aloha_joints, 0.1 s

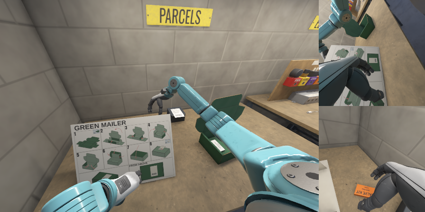R joints 64 43 -25 75 68 -84 13, 612 -328 187, -16 35 -92, 99 11 -12, 77, tips 15 1 124, 21 92 125, 4 93 125. L joints 56 12 -68 129 32 -95 4, 357 -45 119, 32 14 -94, -19 98 8, 58, tips 15 -10 125, 21 -83 125, 4 -84 125. Torso joints 259. Base. Head -35 31. Camera 161 -51 557, 70 -49 -52, -57 -82 0
[0.976, 0.206, -1.185, 2.257, 0.562, -1.652, 0.076, 0.61, 0.015, -0.010, 0.125, 0.021, -0.083, 0.125, 0.004, -0.084, 0.125, 1.125, 0.750, -0.442, 1.310, 1.191, -1.470, 0.229, 0.80, 0.015, 0.001, 0.124, 0.021, 0.092, 0.125, 0.004, 0.093, 0.125, 0.259, 0.000, 0.000, 0.000, -0.607, 0.548]

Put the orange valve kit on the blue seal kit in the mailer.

[0.976, 0.206, -1.185, 2.257, 0.562, -1.651, 0.076, 0.61, 0.015, -0.010, 0.125, 0.021, -0.083, 0.125, 0.004, -0.084, 0.125, 1.123, 0.703, -0.481, 1.225, 1.152, -1.372, 0.029, 0.80, 0.015, 0.001, 0.124, 0.021, 0.092, 0.125, 0.004, 0.093, 0.125, 0.259, 0.000, 0.000, 0.000, -0.604, 0.549]
